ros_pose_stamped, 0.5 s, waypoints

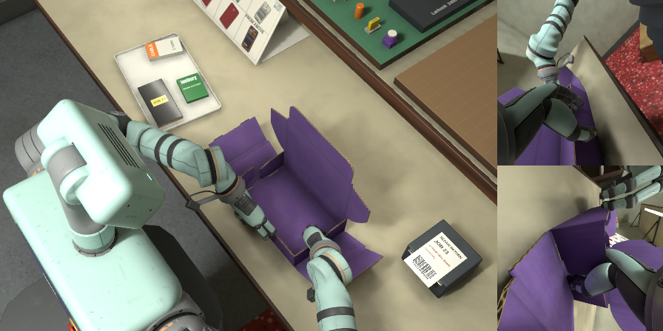R 457 -92 19, 59 2 -81, 0 100 3, 0, tips 12 33 104, 17 41 105, 6 43 104. L 333 8 64, 15 -3 -99, -27 96 -7, 44, tips 12 -11 104, 18 -68 105, 3 -68 105. Base. Camera -35 -470 1312, 31 42 -85, 81 -59 0
right_pose: {position: {x: 0.4569, y: -0.0920, z: 0.0192}, orientation: {x: 0.006, y: 0.951, z: 0.013, w: 0.309}}
right_gripper: {position: 0.0000}
right_thumb: {thumb_x: 0.0119, thumb_y: 0.0326, thumb_z: 0.1037}
right_index: {index_x: 0.0174, index_y: 0.0415, index_z: 0.1052}
right_middle: {middle_x: 0.0055, middle_y: 0.0426, middle_z: 0.1043}
left_pose: {position: {x: 0.3328, y: 0.0082, z: 0.0644}, orientation: {x: -0.141, y: 0.987, z: -0.026, w: 0.073}}
left_gripper: {position: 0.0438}
left_thumb: {thumb_x: 0.0125, thumb_y: -0.0112, thumb_z: 0.1044}
left_index: {index_x: 0.0176, index_y: -0.0675, index_z: 0.1052}
left_middle: {middle_x: 0.0028, middle_y: -0.0675, middle_z: 0.1050}
base: {forward: 0.0000, left: 0.0000, turn_left: 0.000}

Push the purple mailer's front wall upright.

right_pose: {position: {x: 0.4577, y: -0.0897, z: 0.0083}, orientation: {x: 0.013, y: 0.938, z: 0.008, w: 0.345}}
right_thumb: {thumb_x: 0.0166, thumb_y: 0.0609, thumb_z: 0.0887}
right_index: {index_x: 0.0157, index_y: 0.0208, index_z: 0.0943}
right_middle: {middle_x: 0.0044, middle_y: 0.0344, middle_z: 0.0995}
left_pose: {position: {x: 0.3245, y: 0.0174, z: 0.0619}, orientation: {x: -0.114, y: 0.990, z: -0.026, w: 0.080}}
left_gripper: {position: 0.0450}
left_thumb: {thumb_x: 0.0126, thumb_y: -0.0110, thumb_z: 0.1045}
left_index: {index_x: 0.0176, index_y: -0.0681, index_z: 0.1053}
left_middle: {middle_x: 0.0034, middle_y: -0.0686, middle_z: 0.1051}
base: {forward: 0.0001, left: 0.0001, turn_left: 0.000}
